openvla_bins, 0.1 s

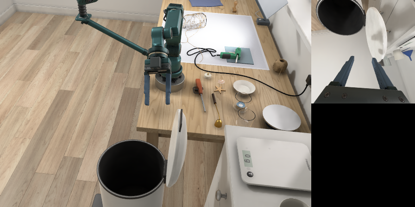R 5 -8 899, -2 97 -24, 97 -4 -24, 56. Camera 891, 4 -74 -67

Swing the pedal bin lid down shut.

139 133 119 125 128 125 177
